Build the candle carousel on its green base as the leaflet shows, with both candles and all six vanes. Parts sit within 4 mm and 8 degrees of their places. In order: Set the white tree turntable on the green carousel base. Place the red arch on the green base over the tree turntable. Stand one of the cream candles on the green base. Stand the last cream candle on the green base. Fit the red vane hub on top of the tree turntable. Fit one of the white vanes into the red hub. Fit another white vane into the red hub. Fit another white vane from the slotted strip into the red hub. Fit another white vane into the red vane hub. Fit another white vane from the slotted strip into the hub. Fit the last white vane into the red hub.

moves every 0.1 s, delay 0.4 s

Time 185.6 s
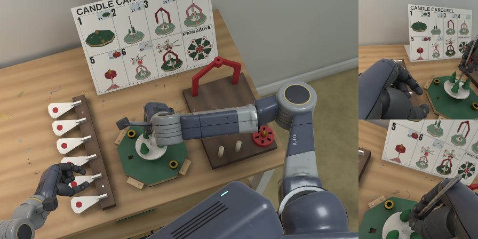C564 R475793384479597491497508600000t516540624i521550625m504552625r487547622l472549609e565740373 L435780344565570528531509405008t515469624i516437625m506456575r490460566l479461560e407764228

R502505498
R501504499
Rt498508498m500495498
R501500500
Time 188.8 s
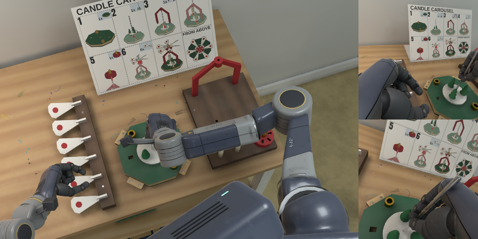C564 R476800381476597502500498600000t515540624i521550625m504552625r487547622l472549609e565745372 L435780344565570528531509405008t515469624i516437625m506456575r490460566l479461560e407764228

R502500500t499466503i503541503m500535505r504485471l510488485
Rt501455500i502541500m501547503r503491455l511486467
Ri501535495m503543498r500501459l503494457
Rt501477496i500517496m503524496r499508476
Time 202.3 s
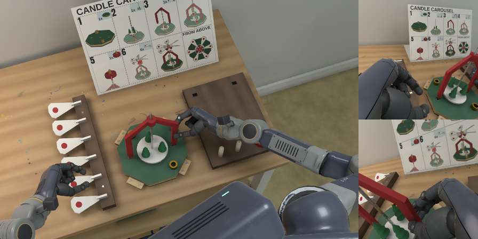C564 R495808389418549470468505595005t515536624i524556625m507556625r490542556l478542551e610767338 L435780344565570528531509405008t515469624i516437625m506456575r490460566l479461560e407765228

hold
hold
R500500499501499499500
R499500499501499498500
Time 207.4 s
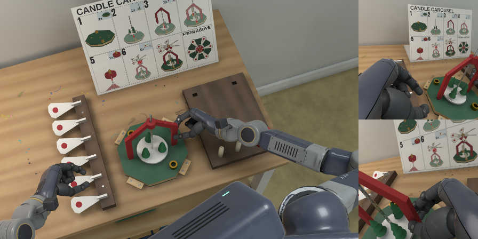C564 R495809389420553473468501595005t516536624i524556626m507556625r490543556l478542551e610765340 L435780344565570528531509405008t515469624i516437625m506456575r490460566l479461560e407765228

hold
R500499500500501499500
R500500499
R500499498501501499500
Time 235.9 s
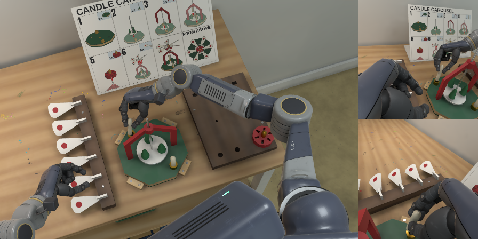C564 R461806396472583452411495545006t515534624i524555626m507556625r489543556l478542551e565752370 L435780344565570528531509405008t515469624i516437625m506456575r490460566l479461560e407765228

R501503500
R502502501501500500500
R502501501
R502501501
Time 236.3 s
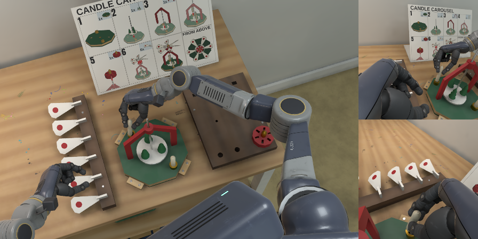C564 R461807396472584454411496545006t515534624i524555626m507556625r489543556l478542551e565752370 L435780344565570528531509405008t515469624i516437625m506456575r490460566l479461560e407765228

R502501501
R502501500t503508498i498493497m499497499
R500501499503498499500
R499501497505496497500
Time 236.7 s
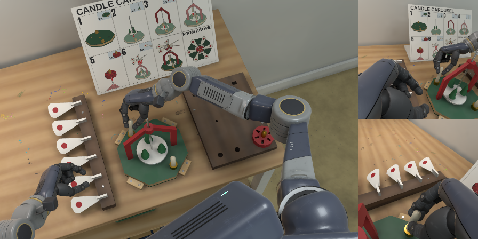C564 R461808396473585455411496545006t515534624i524555626m507556625r489543556l478542551e565752370 L435780344565570528531509405008t515469624i516437625m506456575r490460566l479461560e407765228

R498500495506495497500
R499499494506496498500
R500499496504497499500
hold
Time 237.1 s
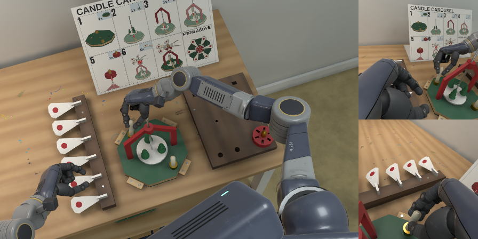C564 R462809397474586456410495544006t515534624i524555626m506555625r489543556l478542551e564752370 L435780344565570528531509405008t515469624i516437625m506456575r490460566l479461560e407765228

hold
hold
hold
hold
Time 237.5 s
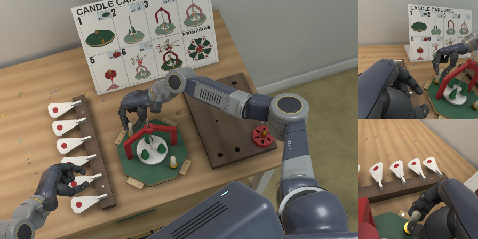C564 R461810396480590461408496538006t516534624i524555626m506555625r489543556l478542551e563750371 L435780344565570528531509405008t515469624i516437625m506456575r490460566l479461560e407765228

hold
Rt501509498
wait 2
R500504497504500497500
R499508495507500495500t501506498i499495498m500499499e496490503
R499506496505500497500t500502500i500498500m500499500e497492502
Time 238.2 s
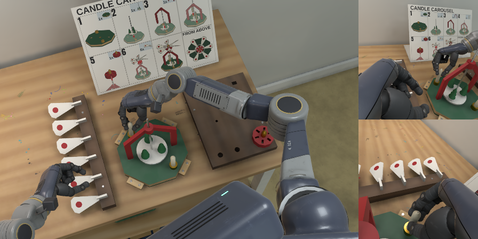C564 R461810396480590461408496538006t516534624i524555626m506555625r489543556l478542551e563751371 L435780344565570528531509405008t515469624i516437625m506456575r490460566l479461560e407765228

Rt500499500i500501500m500501500
Rt500498500i499502500m500502500
Rt500497500i500503500m500504500
Rt500496500i500504500m500505500
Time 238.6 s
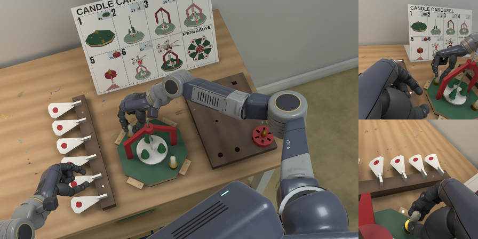C564 R461812395484593466407498538006t515534624i524555626m506555625r489543556l478542551e562748372 L435780344565570528531509405008t515469624i516437625m506456575r490460566l479461560e407765228

Rt500490500i500513499m500512500r500498503l501499504
Rt500494500i499511499r500499503l500499503
Rr500498506l501498506
Rr500499503l500500503
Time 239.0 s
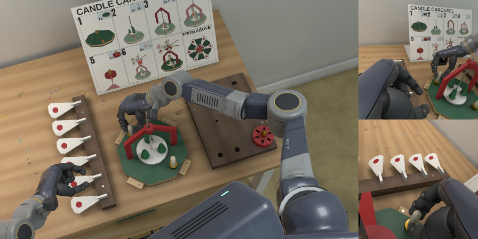C564 R461812395484593467407498538011t515532624i524557626m506557625r489543556l478542551e562748372 L435780344565570528531509405008t515469624i516437625m506456575r490460566l479461560e407765228

Rr500500502l500500503
Rr500500502l500500502
hold
Rr500500502
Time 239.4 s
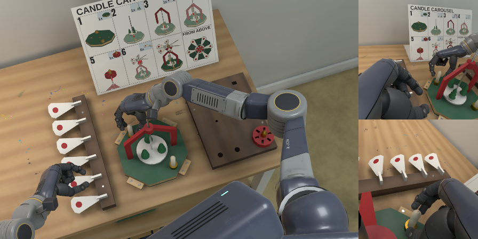C564 R460812395484593467407497538030t515524625i524569625m506569625r490541561l478540556e562748372 L435780344565570528531509405008t515469624i516437625m506456575r490460566l479461560e407765228

Rr500500502l501500501
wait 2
R504491505r500499501l500499501
R508482512
R516475519496502501500
R524470522492505503500
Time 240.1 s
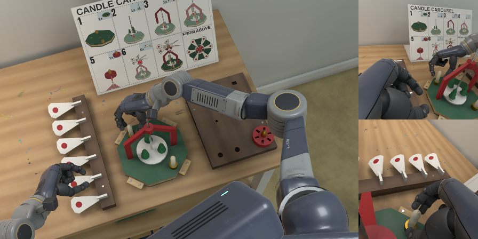C564 R460812395484593467407497538030t515524625i523569625m506569625r490541565l479540559e562748372 L435780344565570528531509405008t515469624i516437625m506456575r490460566l479461560e407765228

R532469522489507504500e522493499
R538471520487509505500e526494498
R544476517489511504500e534497494
R548482512492513503500e542498490
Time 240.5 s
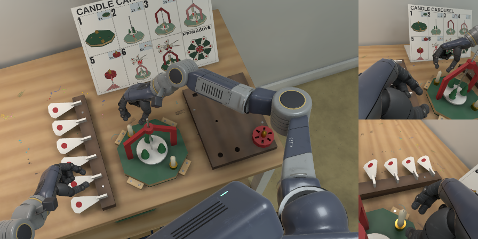C564 R464806399483592465408498539030t515524625i523569625m506569625r490540566l478539560e564746372 L435780344565570528531509405008t515469624i516437625m506456575r490460566l479461560e407765228

R551488508495515502500e548496485
R553492506498517501500e550494481
R553495505500518500500e548494477
R553497503500518499500e545492474
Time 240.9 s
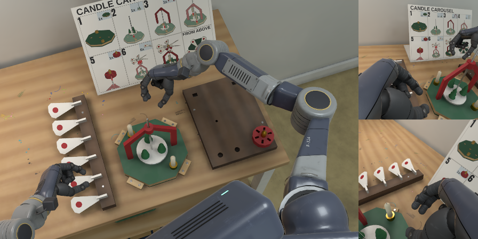C564 R482793409470583453416500554030t515524625i523569625m506569625r490540566l478539560e577743371 L435780344565570528531509405008t515469624i516437625m506456575r490460566l479461560e407765228

R552497501500517499500e541490472
R552498500500516499500e538491469
R552501496501514499500e534494467
R551504491501511498500e531495465
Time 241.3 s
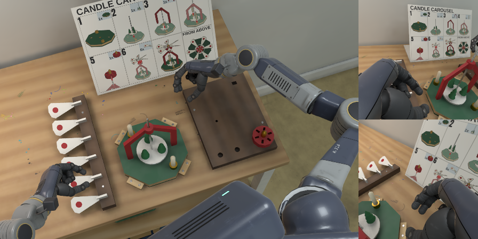C564 R504790412457582461432500574030t515524625i523569625m506569625r490540566l478539560e599741362 L435780344565570528531509405008t515469624i516437625m506456575r490460566l479461560e407765228

R550505486501509498500e528497463
R549507483501507497500e525498462
R547508481501505497500e521500462
R547509480501504497500e518501461
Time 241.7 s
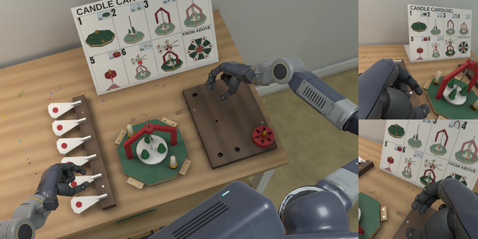C564 R524789412451582471449500586030t515524625i523569625m506569625r490540566l478539560e616737348 L435780344565570528531509405008t515469624i516437625m506456575r490460566l479461560e407765228

R547510479501505497500e515502460
R545511479501505497500e512504460
R538516480501504497500e508508464
R528523481501503498500e504511471
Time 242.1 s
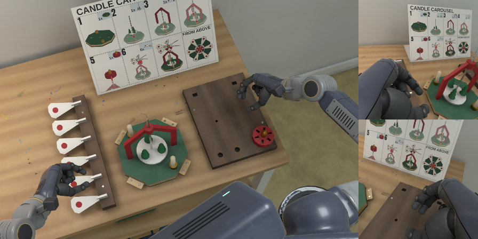C564 R548793404451585479461500592030t515524625i523569625m506569625r490540566l478539560e627736331 L435780344565570528531509405008t515469624i516437625m506456575r490460566l479461560e407765228

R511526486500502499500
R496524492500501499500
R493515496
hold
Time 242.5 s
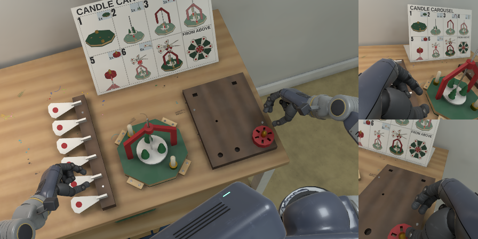C564 R564798397453587483467500594030t515524625i523569625m506569625r490540566l478539560e632738313 L436780344565570528531509405008t515469624i516437625m506456575r490460566l479461560e407765228

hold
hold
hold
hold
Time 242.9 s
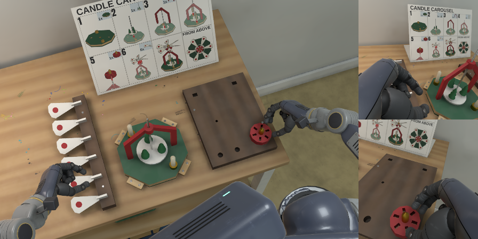C564 R566808393454587485469500595030t515524625i523569625m506569625r490540566l478539560e632743309 L435780344565570528531509405008t515469624i516437625m506456575r490460566l479461560e407765229

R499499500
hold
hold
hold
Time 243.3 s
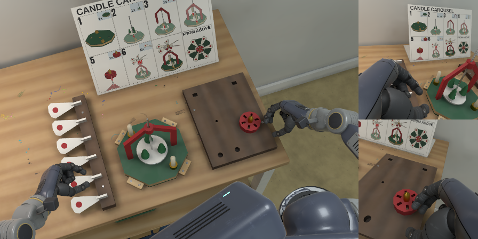C564 R566808393454588485469500595030t515524625i523569625m506569625r490540566l478539560e632743309 L436780344565570528531509405008t515469624i516437625m506456575r490460566l479461560e407765228

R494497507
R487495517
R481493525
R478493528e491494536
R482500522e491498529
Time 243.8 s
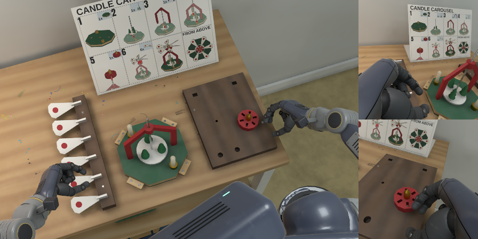C564 R565808393454588485469500595030t515524625i523569625m506569625r490540566l478539560e632743310 L435780344565570528531509405008t515469624i516437625m506456575r490460566l479461560e407765228

R489507513e493504517
R495507505e496504508
hold
hold
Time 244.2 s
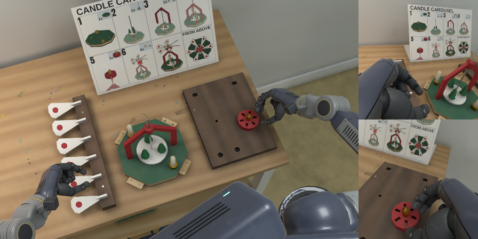C564 R558806403454588484468501595030t515524625i523569625m506569625r490540566l478539560e630741322 L435780344565570528531509405008t515469624i516437625m506456575r490460566l479461560e407765228

hold
R496508498
R492516496
R490518496
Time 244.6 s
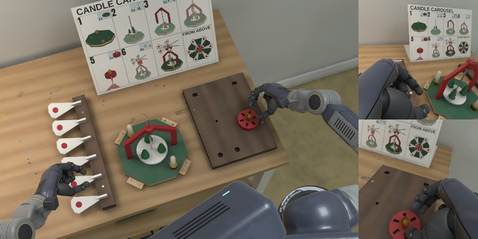C564 R555808407454588484469500595030t515524625i523569625m506569625r490540566l478539560e628742327 L436780344565570528531509405008t515469624i516437625m506456575r490460566l479461560e407765228

R492514496
R496507497
R499502498
hold
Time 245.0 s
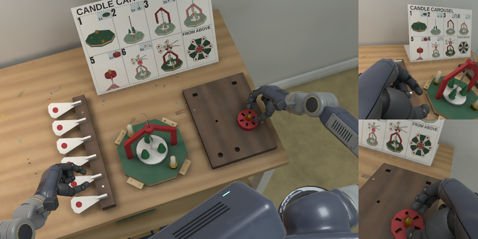C564 R553812406454588484469501595030t515524625i523569625m506569625r490540566l478539560e627744327 L435780344565570528531509405008t515469624i516437625m506456575r490460566l479461560e407765228

Rt500505500i500496500m500496500
Rt500506500m500495500
Ri500495500
Rt500505500i500495500m500495500
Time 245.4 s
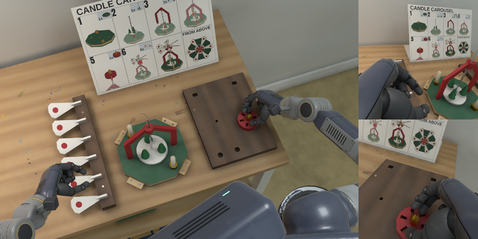C564 R551816405454588484469500595030t515524625i523569625m506569625r490540566l478539560e626747328 L435780344565570528531509405008t515469624i516437625m506456575r490460566l479461560e407765228

Rt500504500i500495500m500495500
Rt500505500i500495500m500495500
Rt500505500i500495500m500495500
Rt500501500i500495500m500495500
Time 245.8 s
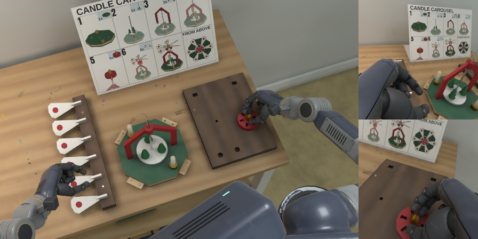C564 R551816405454588485469500595020t515530625i523565625m506564625r490540566l478539560e626747328 L435780344565570528531509405008t515469624i516437625m506456575r490460566l479461560e407765228

Rt500503499i500499499m500499499
Rt501508497i499498498m500498498r500500499l501501498
Rt501513496i499496498m500497498r500500497
Rl501501497
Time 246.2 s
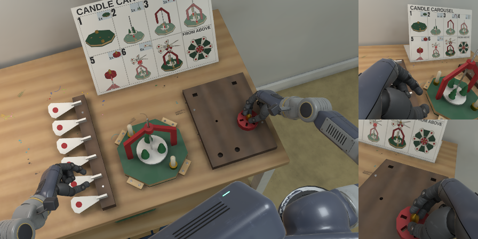C564 R551816405454588485469500595011t515534625i524560626m506559626r490540566l478539560e626746328 L435780344565570528531509405008t515469624i516437625m506456575r490460566l479461560e407765228

Rt500510497r500500497
Rr500500497l501500498
Rm500495498r500500497l500500498
hold
